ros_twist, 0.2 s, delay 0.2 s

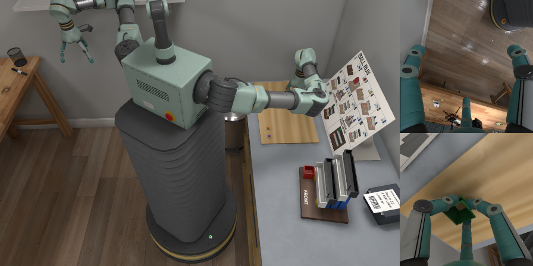R 543 -316 54, 0 0 -100, -86 51 0, 21, tips 0 -24 146, 6 4 146, -20 13 146. L 49 608 279, 0 0 -100, 0 -100 0, 142, tips 0 82 147, 71 -41 147, -71 -41 147. Base. Camera -608 -653 1170, 49 42 -77, 58 -81 -7

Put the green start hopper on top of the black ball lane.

right_twist: {linear: {x: -0.126, y: -0.127, z: 0.083}, angular: {x: -0.02, y: 0.02, z: -0.71}}
right_gripper: {position: 0.006}
right_thumb: {thumb_x: 0.000, thumb_y: 0.005, thumb_z: -0.005}
right_index: {index_x: -0.005, index_y: -0.005, index_z: -0.005}
right_middle: {middle_x: 0.010, middle_y: -0.005, middle_z: -0.010}
left_twist: {linear: {x: 0.000, y: 0.000, z: 0.000}, angular: {x: 0.00, y: 0.00, z: 0.00}}
left_gripper: {position: 0.142}
left_thumb: {thumb_x: 0.000, thumb_y: 0.000, thumb_z: 0.000}
left_index: {index_x: 0.000, index_y: 0.000, index_z: 0.000}
left_middle: {middle_x: 0.000, middle_y: 0.000, middle_z: 0.000}
cmd_vel: {linear: {x: 0.000, y: 0.000}, angular: {z: 0.00}}
